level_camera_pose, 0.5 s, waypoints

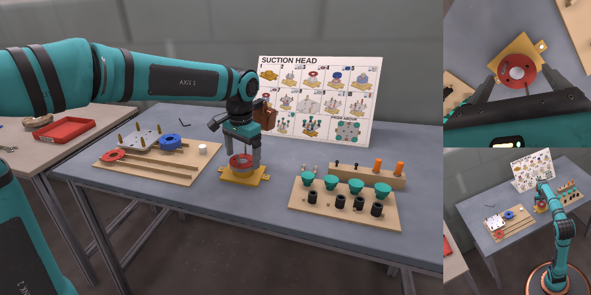R 28 434 668, 0 100 0, -66 0 75, 100. Camera 1315, -4 51 86, 100 8 0
R507608417500600500434500575100

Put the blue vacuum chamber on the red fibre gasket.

R498592423
